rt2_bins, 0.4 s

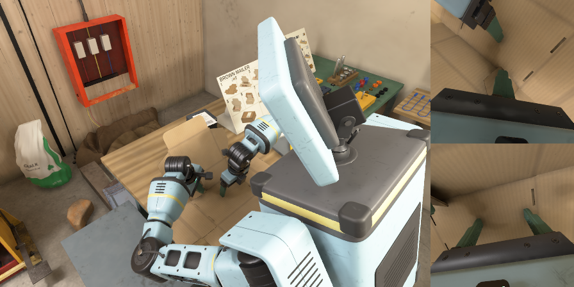R 440 -69 866, 19 0 -98, 0 -100 0, 90. L 495 45 895, -1 -43 -91, -35 85 -40, 0. Base. Camera -103 518 1760, 57 -52 -64, -69 -73 -1

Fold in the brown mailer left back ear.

0 128 128 128 128 128 128 46 101 175 156 129 132 137 255 128 128 128
